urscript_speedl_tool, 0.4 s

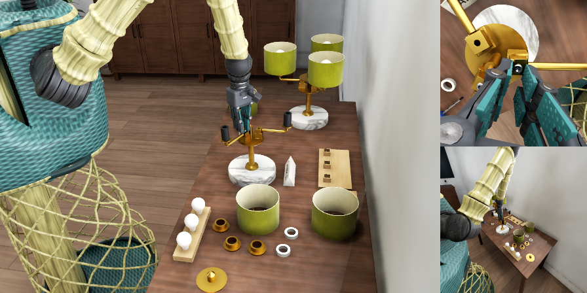R 23 715 1262, 0 100 0, -84 0 -54, 15. Base. Camera 937, -4 53 84, 100 7 0

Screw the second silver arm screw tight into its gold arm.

speedl(in_tool([0.008, 0.026, 0.000, -0.01, 0.00, -1.58]), a=5)
rq_move(220)
set_base([0.000, 0.000, 0.000])
